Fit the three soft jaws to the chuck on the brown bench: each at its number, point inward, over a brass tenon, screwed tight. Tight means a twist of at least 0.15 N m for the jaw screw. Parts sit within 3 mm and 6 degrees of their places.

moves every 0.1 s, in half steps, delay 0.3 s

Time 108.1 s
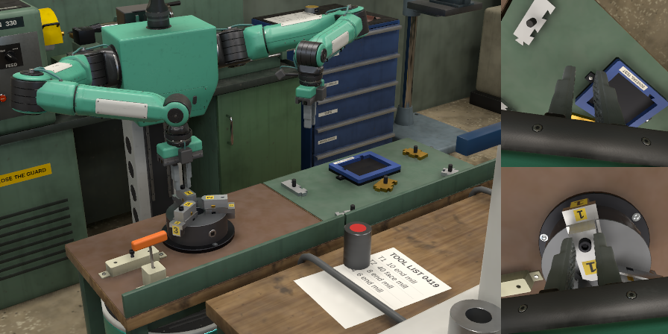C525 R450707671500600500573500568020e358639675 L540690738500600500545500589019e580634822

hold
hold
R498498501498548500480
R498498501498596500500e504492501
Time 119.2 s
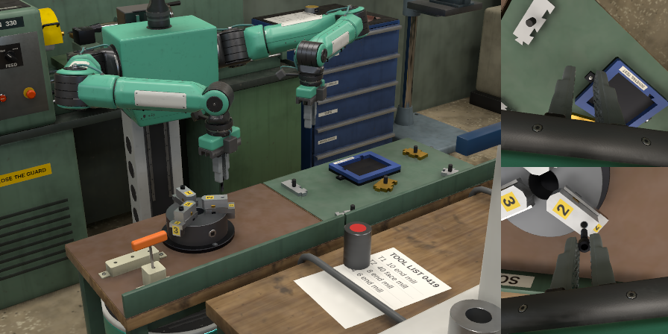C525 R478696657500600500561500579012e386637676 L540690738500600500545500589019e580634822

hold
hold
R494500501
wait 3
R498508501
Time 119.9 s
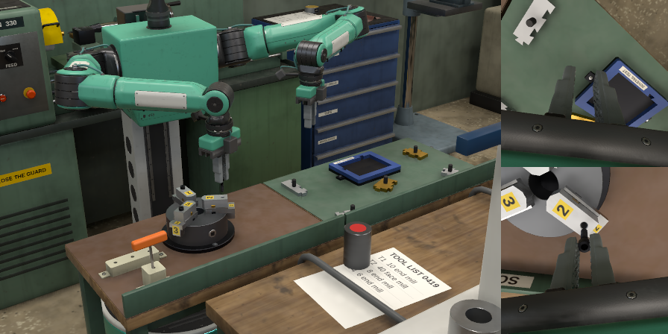C525 R478696657500600500562500579012e386637676 L540690738500600500545500589019e580634822

R498518501
R498522501
R498518501
R498518501
R498522501
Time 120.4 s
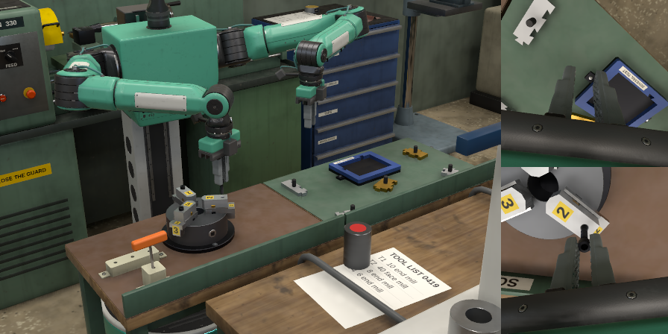C525 R478699657500600500562500579012e386639676 L540690738500600500545500589019e580634822

R498524501
R498522501
R498518501
R498512501
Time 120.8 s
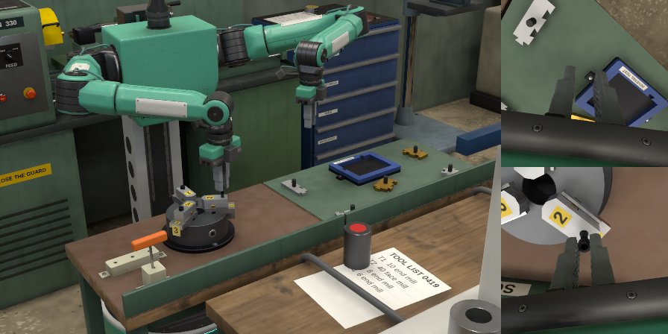C525 R478703657500600500562500579012e386640675 L540690738500600500545500589019e580634822

R498504501
R498504501
hold
hold
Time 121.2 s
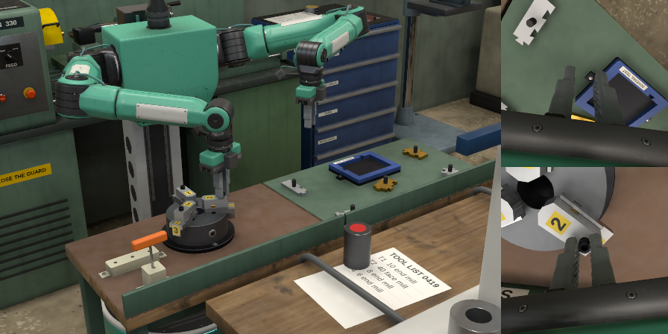C525 R478707657500600500562500579012e386642675 L540690738500600500545500589019e580634822

R498502501500548500500
R498502501500598500500
R498500500500622498500e506492501
R498500500500624498500
R496500499500624498500
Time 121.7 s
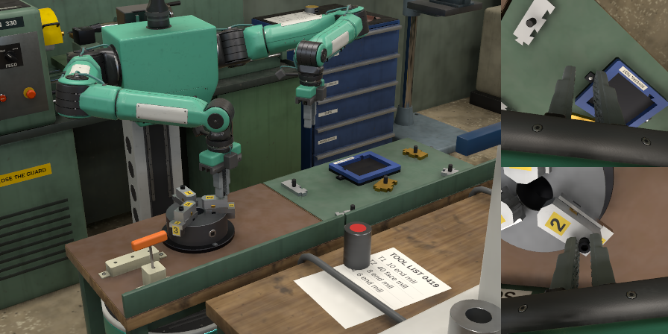C525 R478707657500600500578500563012e386642675 L540690738500600500545500589019e580634822

R496500499500624498500
R496500501500624500500e505488503
R496500501500622500500
R496500501500622500500
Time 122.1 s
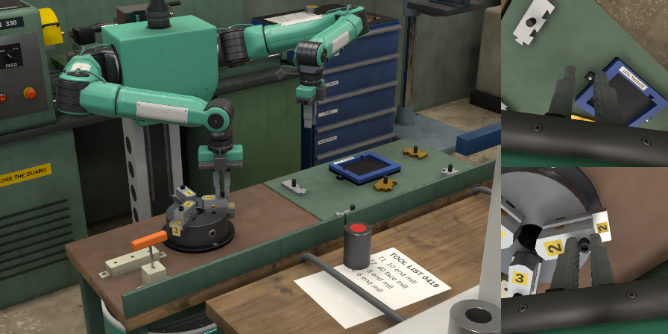C525 R478707657500600500598500478012e386640675 L540690738500600500545500589019e580634822

R496500501500624500500
R496500501500624500500e507486504
R496500501500622498500
R496500501500624500500
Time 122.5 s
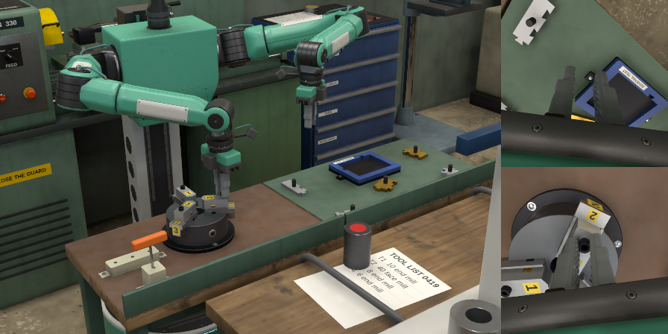C525 R478707657500600500554500416012e386638676 L541690738500600500545500589019e580634822

R495500503500622500500e511486505
R495500503502622500500
R495500503502622500500
R495500503500624500500
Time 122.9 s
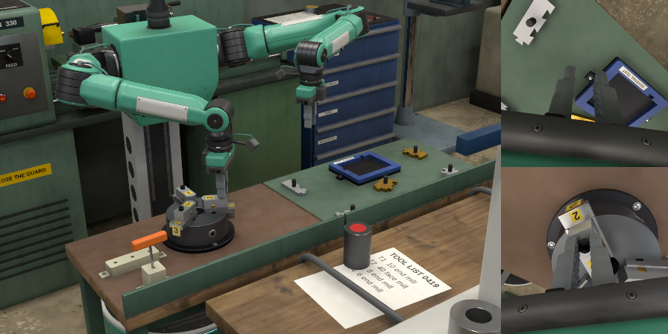C525 R478707657500600500467500406012e387634677 L540690738500600500545500589019e580634822

R497500503500624500500e513482507
R497500503502622499500
R497500503502622499500
R497500503500622500500
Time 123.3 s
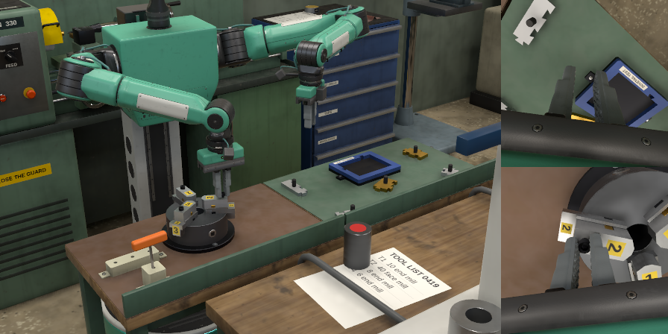C525 R478707657500600499402500478012e388629678 L540690738500600500545500589019e580634822

R497500503500624500500e516478510
R499500504502624500500
R499500504502606499510
R499498504500522500508
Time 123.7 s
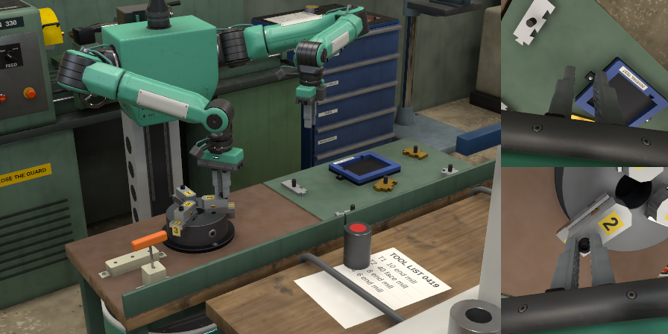C525 R478707657500600499422500562012e390625680 L540690738500600500545500589019e580634822

R498494501500432500500
R496494499500386500500
R496496499500378500500
R496498501498378500500e498524491
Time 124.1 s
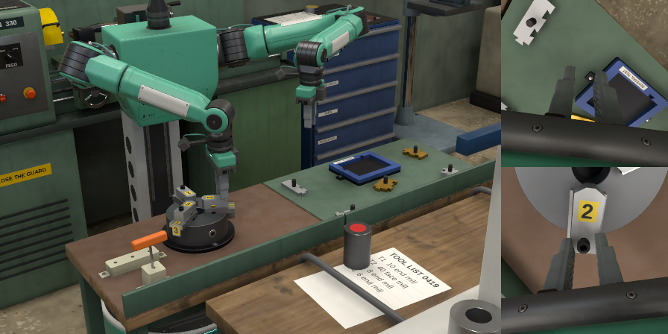C525 R478707657500600500461500592020e391623681 L540690738500600500545500589019e580634822

R496498501498378500500
R498498501500376500500
R498498501500376500500
R498500501500378500500e501518496
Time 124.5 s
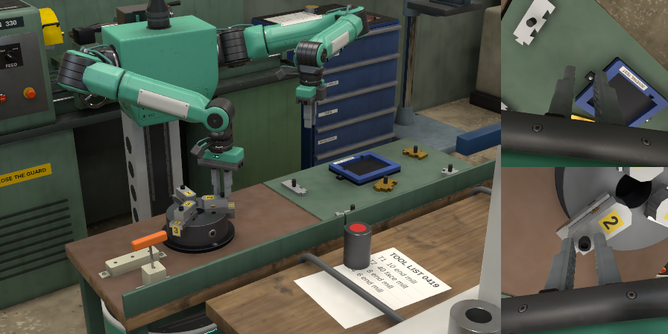C525 R477707657500600500402500521020e388628678 L540690738500600500545500589019e580634822

R498498501500376500500
R498498501500376500500
R496498501498376500500
R496498499498378500500
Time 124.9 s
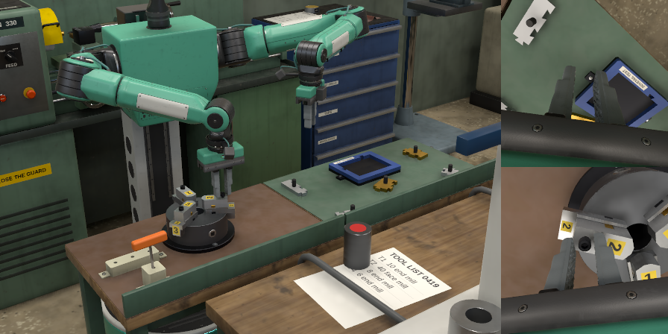C525 R478707657500600500423500436020e388632677 L540690738500600500545500589019e580634822

R498498501500378500500
R498500501500378500500e500514498
R498500501500376500500
R498498501500376500500
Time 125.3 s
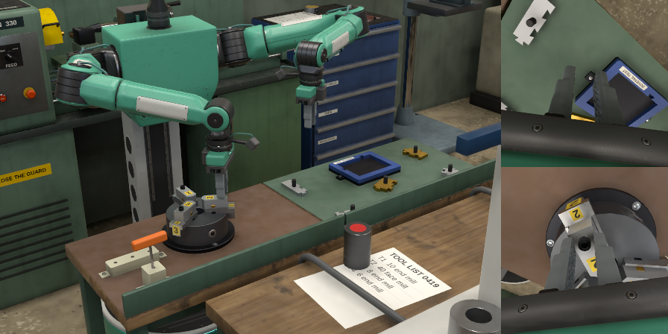C525 R478707657500600500502500400020e387636676 L540690738500600500545500589019e580634822

R498498501500376500500
R496498501500376500500
R496498501500376500500e504510499
R498500501500378500500
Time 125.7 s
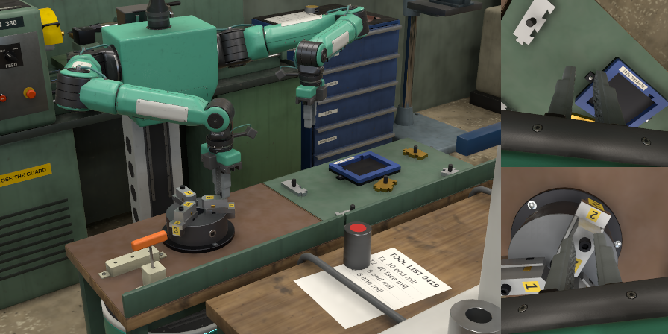C525 R478707657500600500572500431020e386638676 L540690738500600500545500589019e580634822

R498498501498378500500
R498498501498376500500
R496498499500386500500
R498498501500428500500
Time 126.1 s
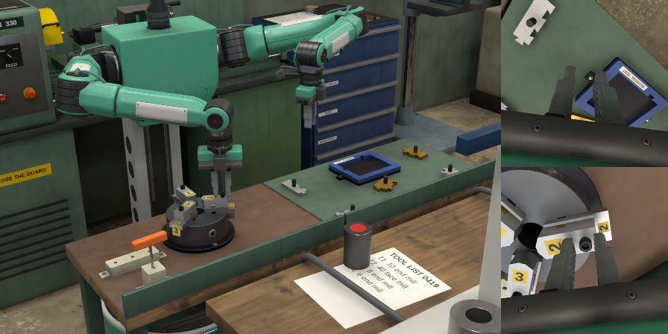C525 R478707657500600500597500524020e386641675 L540690738500600500545500589019e580634822

R498498501500472500500
hold
R498498501500500500500
hold
